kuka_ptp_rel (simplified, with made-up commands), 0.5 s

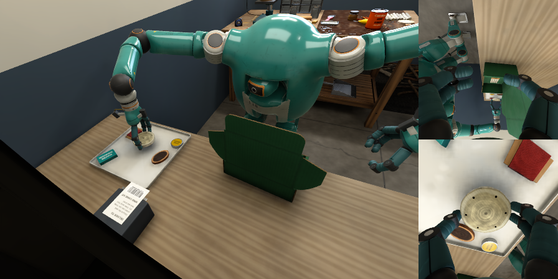R joints 81 97 -57 107 -84 80 8, 471 -399 50, -1 1 -100, -91 -42 0, 83, tips 0 -55 145, 12 45 146, -12 45 147. L joints 95 124 -74 121 -42 68 10, 363 347 143, -1 -50 -86, 100 -1 0, 49, tips 0 34 130, 12 -32 130, -12 -32 130. Torso joints 352. Base. Camera 871 165 576, -63 -39 -67, -46 88 -8

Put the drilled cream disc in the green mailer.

R: PTP_REL {A1 8.57, A2 -6.23, A3 1.56, A4 15.52, A5 0.47, A6 7.54, A7 15.68}
R: GRIP(68.6)
L: PTP_REL {A1 0.08, A2 0.06, A3 0.12, A4 0.01, A5 0.04, A6 0.11, A7 0.08}
L: GRIP(48.7)
